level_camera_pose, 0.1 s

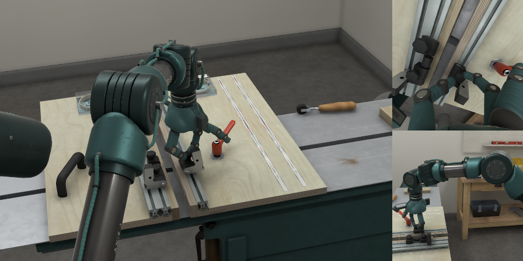R -58 865 1345, 0 100 1, 75 -1 66, 56, tips 0 -14 139, 35 103 129, 12 18 144, -12 104 128, -35 103 128. Camera 944, -2 51 86, 100 4 0
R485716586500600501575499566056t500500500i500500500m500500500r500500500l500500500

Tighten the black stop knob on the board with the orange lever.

R485717586500600500574500567039t500524482i500501499m500471487l500500501
